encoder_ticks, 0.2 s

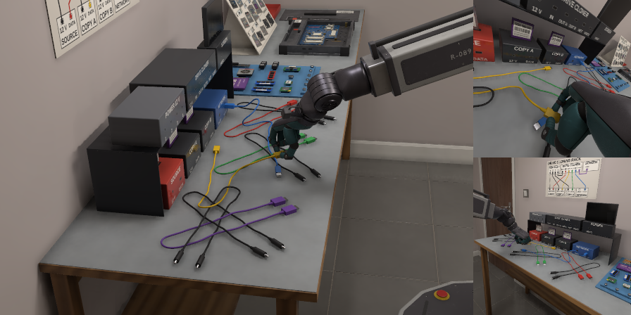R joints -25 72 21 -34 -51 85, 598 182 48, 10 19 -98, 78 -62 -4, 0, tips 18 34 104, 19 60 104, 7 32 70, -8 28 64, -17 31 56. Torso joints 697. Base. Camera 117 1509 777, 37 -81 -46, -92 -39 -4
1764,2871,21,1661,1466,3011,0,18,34,104,19,60,104,7,32,70,-8,28,64,-17,31,56,697,0,0,2048

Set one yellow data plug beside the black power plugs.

1705,2870,19,1626,1369,3172,0,20,53,91,23,42,92,7,32,69,-8,29,62,-17,31,57,697,0,0,2048
